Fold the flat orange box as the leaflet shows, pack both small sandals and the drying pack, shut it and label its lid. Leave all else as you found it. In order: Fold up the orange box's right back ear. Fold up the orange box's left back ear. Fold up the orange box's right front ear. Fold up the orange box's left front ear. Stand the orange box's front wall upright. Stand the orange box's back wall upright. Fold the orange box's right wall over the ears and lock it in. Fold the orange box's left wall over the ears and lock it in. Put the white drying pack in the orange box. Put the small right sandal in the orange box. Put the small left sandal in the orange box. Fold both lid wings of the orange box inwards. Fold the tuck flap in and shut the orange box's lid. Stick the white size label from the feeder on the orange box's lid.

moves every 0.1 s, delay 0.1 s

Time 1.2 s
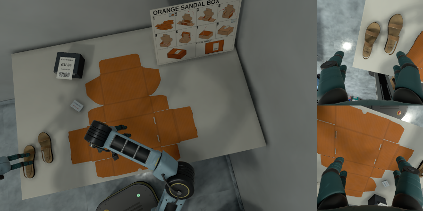C577 R452731267500600500412500453112t519434631i519566631m481566631r481434631e518692230 L347745239500600500588500547112t519566631i519434631m481434631r481566631e346704164

R500499499 L500499499
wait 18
R501499499 L501499499
R501495499e499496501 L501496499e500496501
R501490499e499491501 L501490499e500491501
R500485499e499485501 L500485499e500485501
R500481499e499480501 L500480498e500481501
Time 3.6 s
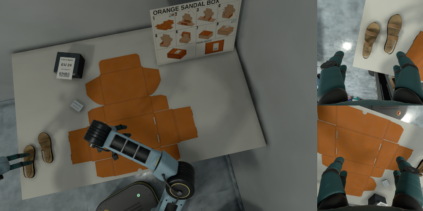C577 R453729267500600500412500453112t519434631i519566631m481566631r481434631e518690230 L347743239500600500588500547112t519566631i519434631m481434631r481566631e346702164

R500476499e498476500 L500475499e501477501
R500471499e498474500 L500471499e502475502
R500468498e497473500 L500468499e503474503
R500469498e497474500 L500469499e502474502
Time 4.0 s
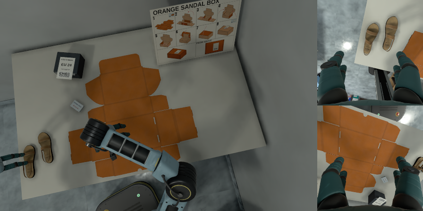C577 R452720267500600500412500453112t519434631i519566631m481566631r481434631e518682230 L347734239500600500588500547112t519566631i519434631m481434631r481566631e346694164

R500471499e498474500 L501472499e501475502
R500473499e498475501 L501474499e501475501
R500474499e499475501 L500474499e501475501
R500476499e499475501 L500475499e500476501
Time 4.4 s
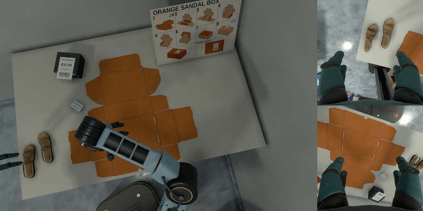C577 R452710267500600500412500453112t519434631i519566631m481566631r481434631e517673230 L347724239500600500588500547112t519566631i519434631m481434631r481566631e347685164

R501475499e499475501 L500475499e500476501
R501474499e499475500 L500474498e500475501
R501474499e499475501 L500474498e501475501
R500473499e498475501 L501473498e501475502
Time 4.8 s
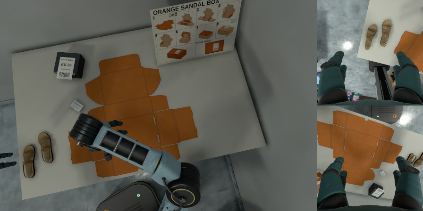C577 R453701267500600500412500453112t519434631i519566631m481566631r481434631e517664230 L347714239500600500588500547112t519566631i519434631m481434631r481566631e347676164

R500474499e498475501 L501475499e501476502
R500475499e498475501 L500476499e501476502
R500475499e499475500 L500475499e501476502
R500476498e499475501 L500475499e500476502
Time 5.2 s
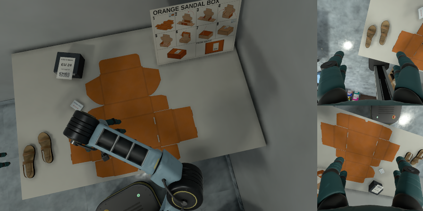C577 R452691267500600500412500453112t519434631i519566631m481566631r481434631e517655230 L347706239500600500588500547112t519566631i519434631m481434631r481566631e347667164

R500473498e499474501 L501473499e501475502
R501473498e499474501 L501473499e501475502
R501473499e498474501 L500473499e501475502
R501475499e499475501 L500475498e500475501
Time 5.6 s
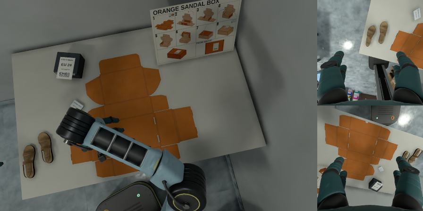C577 R452683267500600500412500453112t519434631i519566631m481566631r481434631e517645230 L347697239500600500588500547112t519566631i519434631m481434631r481566631e347657164

R500475499e498475501 L500475498e500475501
R500474499e498475501 L500474498e501475501
R500474499e498475501 L501474499e501476502
R500474499e498475501 L501474499e501476502
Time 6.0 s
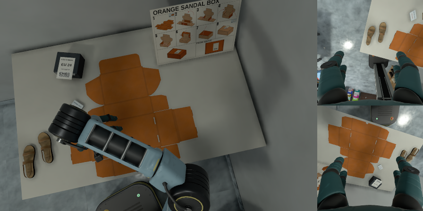C577 R452673267500600500412500453112t519434631i519566631m481566631r481434631e517636230 L347687239500600500588500547112t519566631i519434631m481434631r481566631e347648164

R500475499e499475501 L501475499e501476502
R500477499e499475501 L500477499e500476501
R501481498e500477501 L500481498e499478501
R501486498e500483501 L500487498e499484501
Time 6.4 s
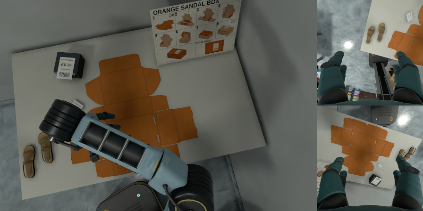C577 R452665267500600500412500453112t519434631i519566631m481566631r481434631e517627230 L347678239500600500588500547112t519566631i519434631m481434631r481566631e347639164

R501492498e499491501 L500492498e500491501
hold
hold
hold
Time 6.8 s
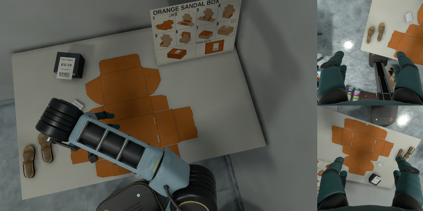C577 R453662267500600500412500453112t519434631i519566631m481566631r481434631e518623230 L347676239500600500588500547112t519566631i519434631m481434631r481566631e346635164

hold
hold
B503494495
L501499499 B509484485
B515472475
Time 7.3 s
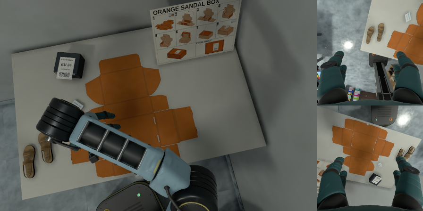C577 R453662267500600500412500453112t519434631i519566631m481566631r481434631e519623231 L347676240500600500589500547112t519566631i519434631m481434631r481566631e347635165

R506502506 B520462466
B524453458
B528447452
B529444449
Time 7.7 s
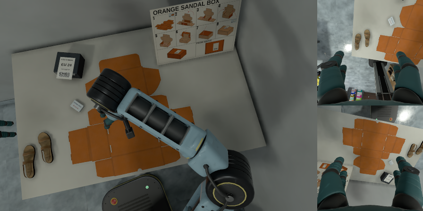C577 R475662282500600500407500462112t519434631i519566631m481566631r481434631e537623238 L368676265500600500593500538112t519566631i519434631m481434631r481566631e360635190

B529443448
B528445450
B526449454
B523455459
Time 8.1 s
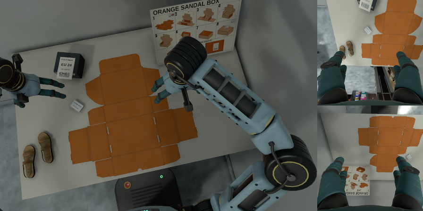C577 R518662300500600500402500478112t519434631i519566631m481566631r481434631e567623246 L409676302500600500598500522112t519566631i519434631m481434631r481566631e385635225

B519464467
B514474476
B508486487
hold
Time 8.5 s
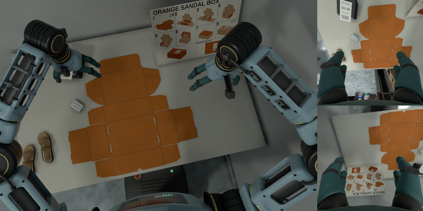C577 R542662307500600500401499487112t519434631i519566631m481566631r481434631e588622249 L434676319499600499599501513112t519566631i519434631m481434631r481566631e404635246

hold
hold
hold
hold
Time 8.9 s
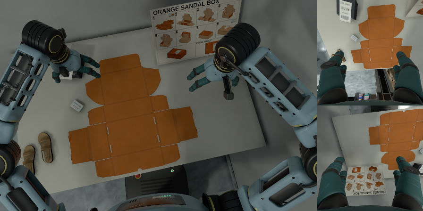C577 R540662306500600500401500487112t519434631i519566631m481566631r481434631e589622249 L432676318500600500599500513112t519566631i519434631m481434631r481566631e405635248

hold
hold
hold
hold
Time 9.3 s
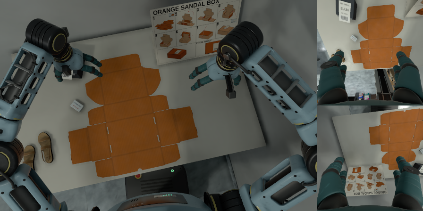C577 R542662307500600500401500487112t519434631i519566631m481566631r481434631e590623249 L433676319500600500599500512112t519566631i519434631m481434631r481566631e406635248

hold
hold
hold
R500500499
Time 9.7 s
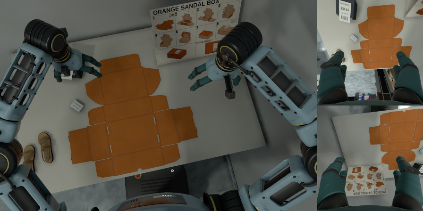C577 R542662307500600500401500487112t519434631i519566631m481566631r481434631e590623249 L433676319500600500599500513112t519566631i519434631m481434631r481566631e406635248

R496503499500497502500
R490508501501493505500
R482516503501487509500
R474524505502481513500e504512510
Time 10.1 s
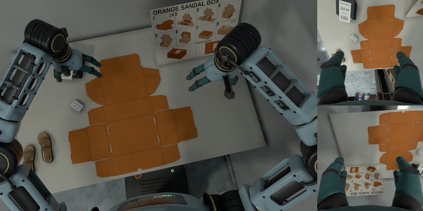C577 R539664307497600500402497482112t519434631i519566631m481566631r481434631e590623250 L433676318500600500599500513112t519566631i519434631m481434631r481566631e406635248

R465529506503476518500e505516512
R456533505506471523500e507520513
R449535503509468528500e510526514
R443534500513467532500e512530514
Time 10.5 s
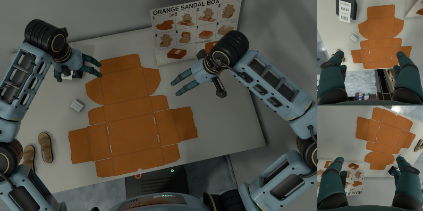C577 R526675310474597500415477453112t519434631i519566631m481566631r481434631e592628253 L433676319500600500599500513112t519566631i519434631m481434631r481566631e406635248

R440530497517468536500e514534513
R440524496523470539500e516538511
R443516496528475541500e518542508
R450508498534482542500e519544504
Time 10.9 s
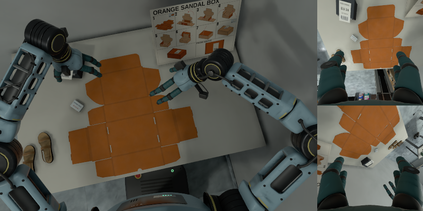C577 R504685310436577501454463419112t519434631i519566631m481566631r481434631e596639258 L433676319500600500599500513112t519566631i519434631m481434631r481566631e406635248

R461501502539491540500e520546499
R475497507542502536500e521546494
R487499509542511529500e516545494
R494509507540519520500e511543496
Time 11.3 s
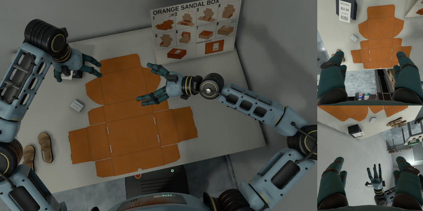C577 R490685312408535520475490404112t519434631i519566631m481566631r481434631e602654259 L433676319500600500599500513112t519566631i519434631m481434631r481566631e406635248

R495526500534524508500e503539502
R495544491526526495500e494539507
R501557490515529484500e488539511
R516559505501535478500e483536513
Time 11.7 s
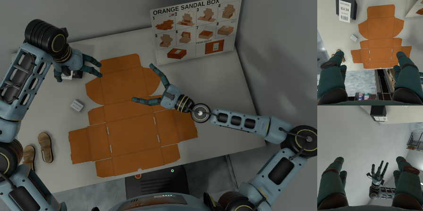C577 R488694312417514554450524417112t519434631i519566631m481566631r481434631e605668258 L433676318500600500599500513112t519566631i519434631m481434631r481566631e406635248

R535549530486542479500e483529513
R550535548474546484500e482522513
R556525547466546491500e480516513
R553520532462542495500e482512512
